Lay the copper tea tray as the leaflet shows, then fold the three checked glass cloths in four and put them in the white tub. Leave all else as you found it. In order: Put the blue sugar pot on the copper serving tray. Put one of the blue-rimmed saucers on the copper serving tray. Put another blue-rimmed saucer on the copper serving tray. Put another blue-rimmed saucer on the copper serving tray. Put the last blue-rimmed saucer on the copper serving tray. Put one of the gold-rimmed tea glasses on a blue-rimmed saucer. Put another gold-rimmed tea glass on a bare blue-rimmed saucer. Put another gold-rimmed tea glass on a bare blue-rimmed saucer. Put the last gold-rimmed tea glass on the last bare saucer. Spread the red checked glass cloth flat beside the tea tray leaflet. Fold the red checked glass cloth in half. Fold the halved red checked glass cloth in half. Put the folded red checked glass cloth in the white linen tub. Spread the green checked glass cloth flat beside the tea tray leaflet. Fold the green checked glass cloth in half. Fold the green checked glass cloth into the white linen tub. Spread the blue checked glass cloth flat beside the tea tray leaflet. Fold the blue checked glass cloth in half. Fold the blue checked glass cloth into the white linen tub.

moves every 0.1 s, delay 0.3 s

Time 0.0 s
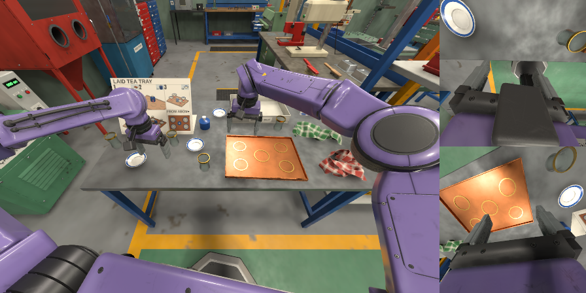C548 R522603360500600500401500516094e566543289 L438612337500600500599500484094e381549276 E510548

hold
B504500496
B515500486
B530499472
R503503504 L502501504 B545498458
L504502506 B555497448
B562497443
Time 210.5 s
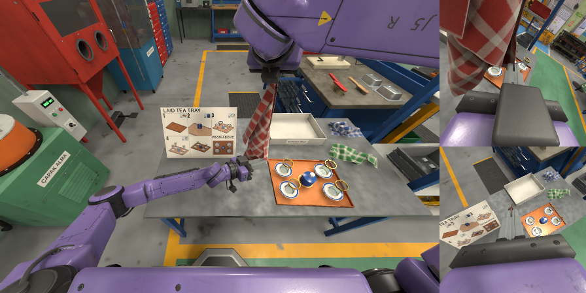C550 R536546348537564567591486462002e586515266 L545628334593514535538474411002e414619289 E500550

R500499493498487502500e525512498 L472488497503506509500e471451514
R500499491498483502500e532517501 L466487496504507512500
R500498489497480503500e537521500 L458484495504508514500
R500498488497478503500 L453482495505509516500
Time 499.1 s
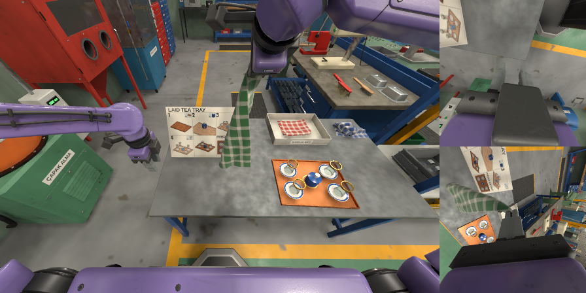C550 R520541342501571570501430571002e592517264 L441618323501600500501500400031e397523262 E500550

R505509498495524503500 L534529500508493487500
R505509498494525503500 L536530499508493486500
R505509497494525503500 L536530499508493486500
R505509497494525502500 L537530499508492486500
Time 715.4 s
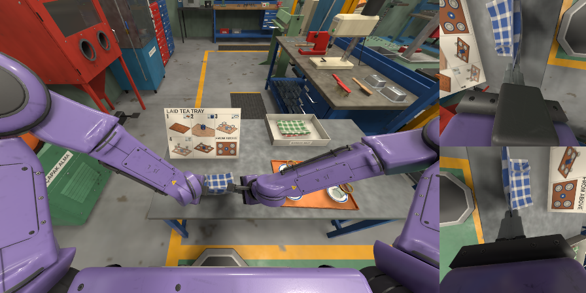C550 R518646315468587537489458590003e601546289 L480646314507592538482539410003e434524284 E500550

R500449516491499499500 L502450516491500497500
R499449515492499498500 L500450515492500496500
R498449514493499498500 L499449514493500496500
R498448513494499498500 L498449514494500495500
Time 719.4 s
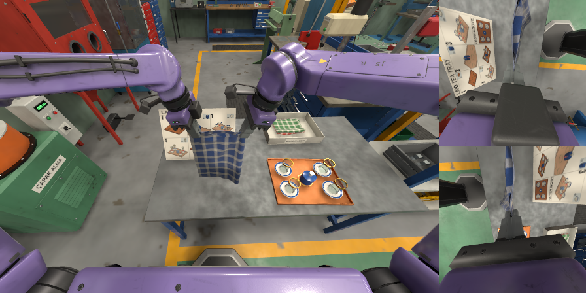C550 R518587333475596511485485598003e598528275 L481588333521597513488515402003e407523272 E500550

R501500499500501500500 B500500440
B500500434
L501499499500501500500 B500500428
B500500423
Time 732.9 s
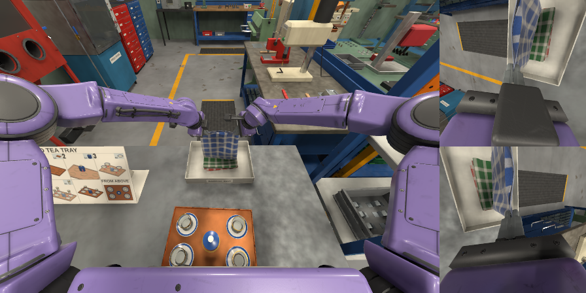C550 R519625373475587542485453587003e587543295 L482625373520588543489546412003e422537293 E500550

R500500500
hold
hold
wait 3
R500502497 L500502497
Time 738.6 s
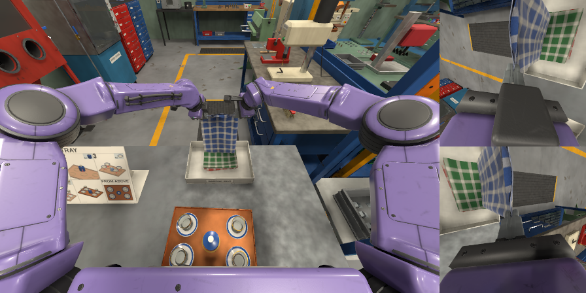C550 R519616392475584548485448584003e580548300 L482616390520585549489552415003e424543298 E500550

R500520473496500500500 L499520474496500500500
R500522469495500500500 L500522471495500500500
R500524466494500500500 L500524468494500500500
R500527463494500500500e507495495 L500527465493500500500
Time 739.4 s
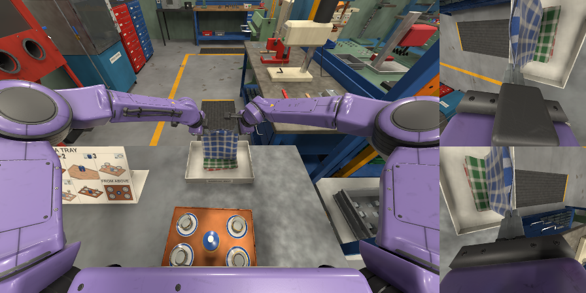C550 R519629377475588542485454588003e585548298 L482629376520588542489545411003e423540296 E500550

R500532460492500499500 L500533462492500500500
R501530463492500499500 L500530464492500500500
R500527466492500500500 L500528468492500500500
R500522473494500500500 L500521475494500500500
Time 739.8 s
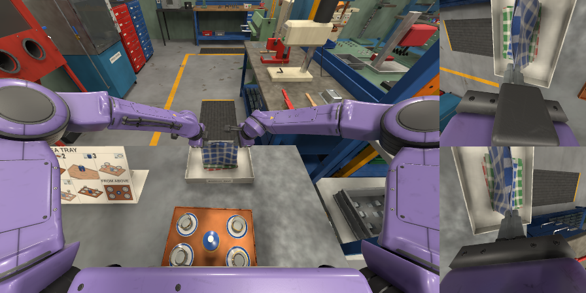C550 R519638365475590535485461591003e587547297 L482638364520591536489539408003e422540295 E500550

R500516480495500500500 L500516482495500500500
R500510488 L500509489
hold
hold
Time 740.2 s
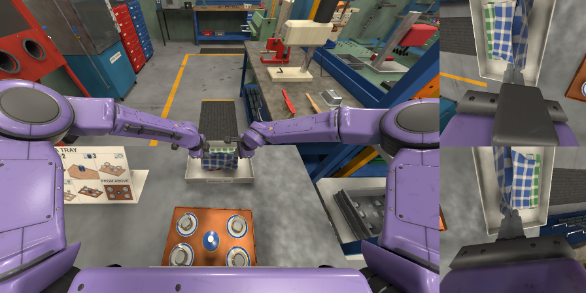C550 R519646356476593528485468593003e588548297 L482646355520593529489532406003e423540296 E500550

hold
hold
hold
hold
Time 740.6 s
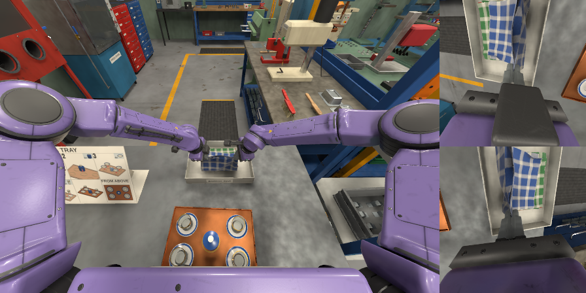C550 R519648354476593527485469594003e588549298 L482648353520594528489530405003e423541296 E500550

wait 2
R500502501 L500502502
R500504503499500500500 L500504504499500500500
R500508507 L500508508
R500512511498500500500 L500512512498500500500
R500516515498500500500 L500517516498500500500
R500519517497500500500 L500519520497500500500
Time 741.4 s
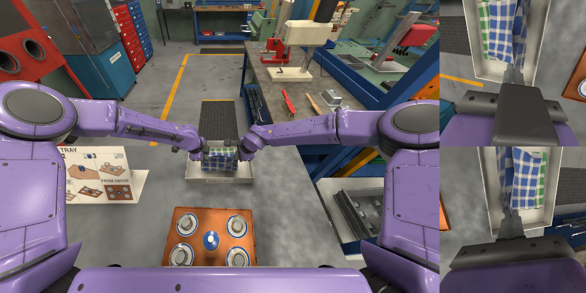C550 R519648354476593526485469594003e588549298 L482648354520594527489530405003e423541297 E500550

R500521519497500500500 L500521521497500500500
R500521520497500500500 L499522522497500500500
R500522520497500500500 L500522522497500500500
R500522520497500500500 L500522523
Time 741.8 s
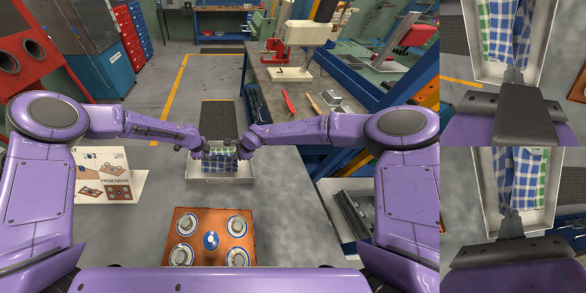C550 R519652357476594524485472595003e586554300 L482652358520595525489528405003e423547299 E500550

R500522520 L500522523498500500500
R500522521498500500500 L500522523498500499500
R501522521 L499522522
R501522521499500500500 L499522522
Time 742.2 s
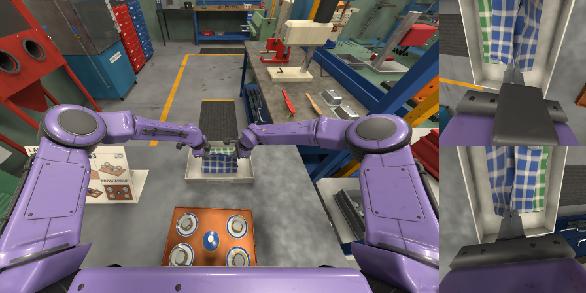C550 R519659364476595521485475596003e584561303 L482659365520595522489524404003e424556303 E500550

R500522521499500500500 L499522522499499500500
R500523520 L500522522
R500521519499500500500 L500520521
R500519517 L500518519
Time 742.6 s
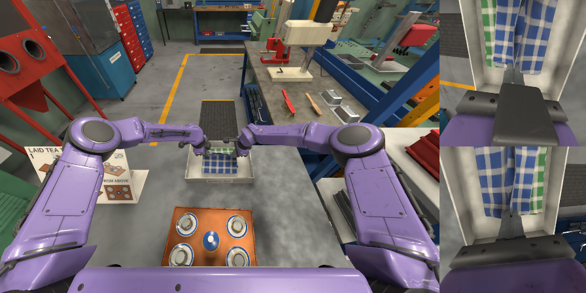C550 R519666371476595519485477596003e580569306 L482666372521596520489523403003e426566306 E500550

R500514513 L500514515500500500500
R500510509 L499511510
R500506506 L500506506
L500503503
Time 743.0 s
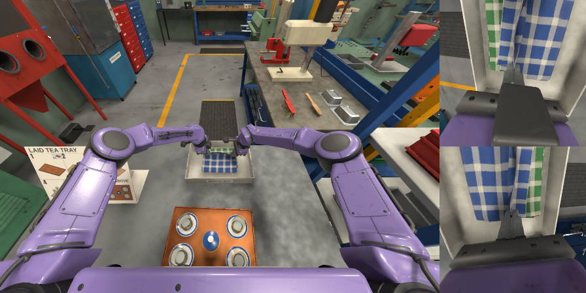C550 R519672376476595518485478596003e575577307 L482672378521596520489522403003e431575307 E500550

hold
hold
hold
R500501501 L500501501
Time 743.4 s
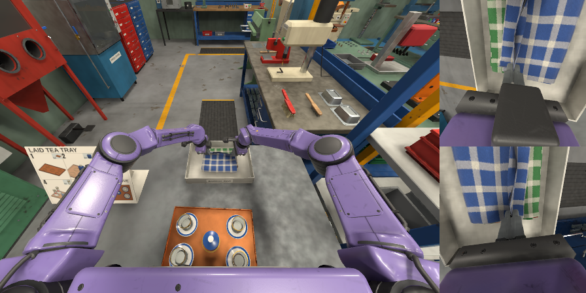C550 R519674378476595518485478596003e573581307 L482674380521596520489522403003e433579307 E500550

R500503502501500500510 L500503502500500500510
R500504503 L500505503501500500500
R500505504502500500514 L500505504502500500513
R500504504502500500500 L500504504
R500502504502500500500 L500502504502500500500
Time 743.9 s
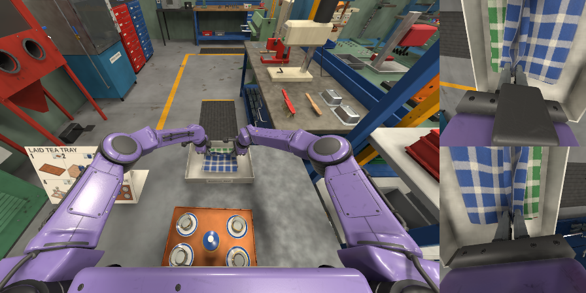C550 R519675379476595519485477596013e573581308 L482675381521596520489522403013e433580307 E500550

R500501505503500500500 L500501505503500500500
R500500509504500500500 L500500508504500500500
R500500514506500500500 L500500513506500500500
R500500520508500500500 L500500518508500500500
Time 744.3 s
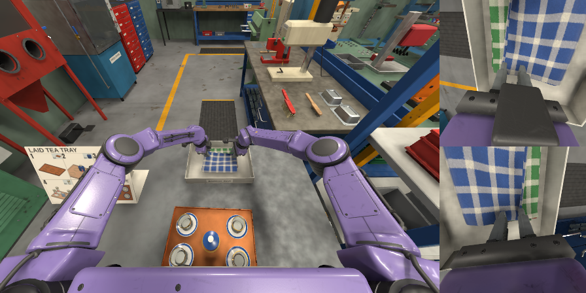C550 R519676380476595521485475596026e572582307 L482676382521595522489524404026e434581307 E500550

R500500524509500500500 L500500522509500500500
R500498525509500500503 L500498522509500500503
R500490522509500500500 L500490519509500500500
R500480517508500500503 L500481514508500500503e496490501
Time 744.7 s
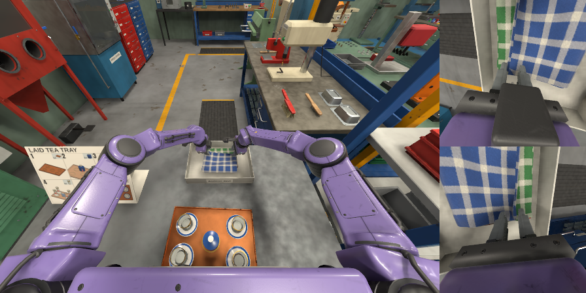C550 R519676384476593526485470594026e571583308 L481676386521594527489530405026e435582307 E500550

R501469509507500500500 L499469507506500500500
R502461502505500500505 L497461499505500500505
R505458492 L493458490
R509458485500500500505e523458495 L490458483501500500505
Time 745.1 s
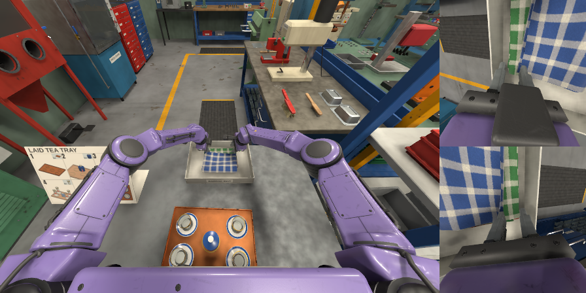C550 R519673390476591534485462591032e569585307 L481673391520591535489538408032e436582307 E500550

R512460479e525456492 L486459478499500500500
R513460476497500500505 L485461475498500500505
R513461475 L484461474497500500500
R514462474497500500505 L483461473497500500505
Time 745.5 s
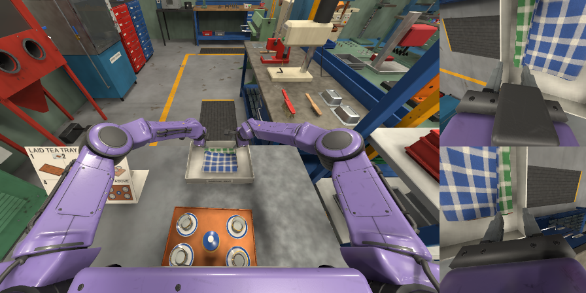C550 R520661389476590537485459590042e575575307 L480661389520590538489541409042e431571307 E500550

R514462474497500500500 L484461473497500500500
R514462474497500500505 L484461473497500500505
R514461474497500500500 L484462473497500500500e473471480
R513462475497500500500 L484463474497500500500
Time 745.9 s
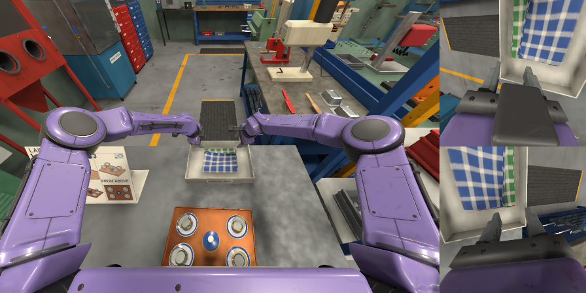C550 R524650382476590535485461591052e582562304 L475650382521591537489539409052e423558303 E500550

R511467478497500500500 L486467478497500500500
R509474482 L488473482
R506483488 L492483488
hold
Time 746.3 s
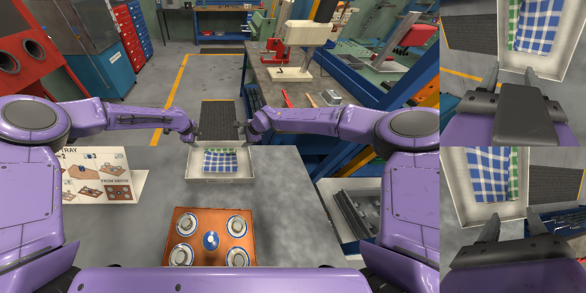C550 R528640375476591533485462592057e590553299 L471640375521592535490537408057e415548297 E500550

hold
hold
L500499500
hold
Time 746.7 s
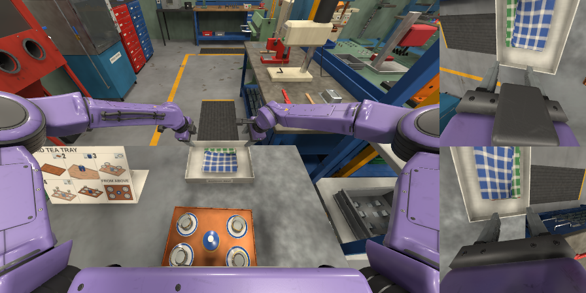C550 R530633371476592532485464592057e594549295 L468633370521592533489536407057e411543293 E500550

hold
hold
hold
hold
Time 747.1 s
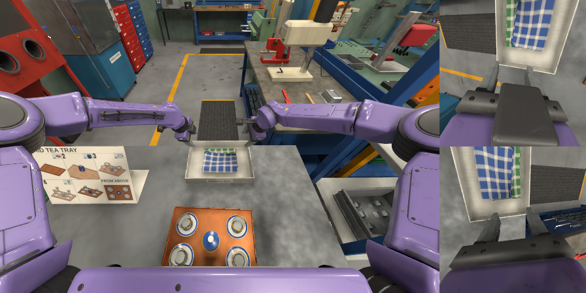C550 R530633371476592532485464592057e594549295 L468633370521592533489535407057e411543293 E500550

hold
hold
hold
hold
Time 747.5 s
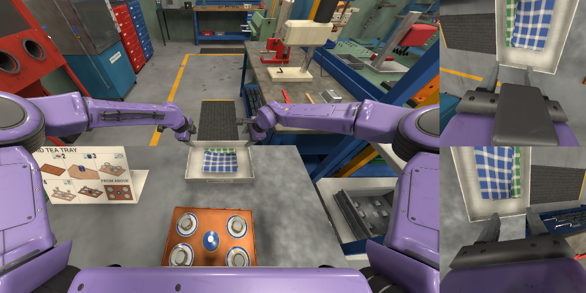C550 R530633371476592532485464592057e594549295 L468633370521592533489535407057e411543293 E500550

hold
hold
hold
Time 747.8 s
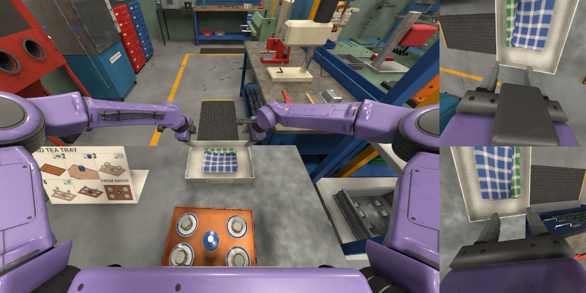C550 R530633371476592532485464592057e594549295 L468633370521592533489535407057e411543293 E500550

hold
L500500500
done
